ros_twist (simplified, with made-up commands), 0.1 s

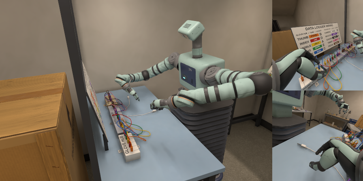R 414 -179 916, -49 -3 -87, -7 100 1, 16, tips 12 19 104, 12 59 105, 5 36 62. L 438 245 1057, 0 -64 -77, -95 25 -20, 16, tips 13 -19 105, 13 -60 105, 5 -36 62. Base. Camera 766 1024 1535, -25 -88 -40, -95 29 -5

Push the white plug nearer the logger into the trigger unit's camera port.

right_twist: {linear: {x: -0.104, y: 0.167, z: -0.057}, angular: {x: -0.07, y: 0.67, z: 0.06}}
right_gripper: {position: 0.016}
right_thumb: {thumb_x: 0.000, thumb_y: 0.000, thumb_z: 0.000}
right_index: {index_x: 0.000, index_y: 0.000, index_z: 0.000}
right_middle: {middle_x: 0.000, middle_y: 0.000, middle_z: 0.000}
left_twist: {linear: {x: -0.001, y: 0.003, z: 0.000}, angular: {x: 0.00, y: 0.00, z: 0.00}}
left_gripper: {position: 0.016}
left_thumb: {thumb_x: 0.000, thumb_y: 0.000, thumb_z: 0.000}
left_index: {index_x: 0.000, index_y: 0.000, index_z: 0.000}
left_middle: {middle_x: 0.000, middle_y: 0.000, middle_z: 0.000}
cmd_vel: {linear: {x: 0.000, y: 0.000}, angular: {z: 0.00}}
